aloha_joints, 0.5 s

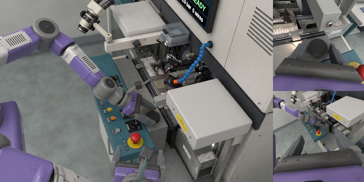R joints 31 20 -1 110 55 65 47, 447 -234 286, 39 82 -43, 90 -43 -1, 94. L joints 41 81 45 95 11 -27 87, 627 82 19, 74 -37 -56, -44 -90 0, 68. Torso joints 389. Camera 284 -614 922, 26 66 -71, 94 -34 2
[0.708, 1.412, 0.791, 1.662, 0.201, -0.463, 1.522, 0.72, 0.549, 0.340, -0.023, 1.927, 0.952, 1.129, 0.820, 1.00, 0.389]

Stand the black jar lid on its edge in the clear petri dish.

[0.708, 1.413, 0.792, 1.665, 0.202, -0.472, 1.524, 0.61, 0.549, 0.341, -0.023, 1.927, 0.952, 1.129, 0.820, 1.00, 0.389]
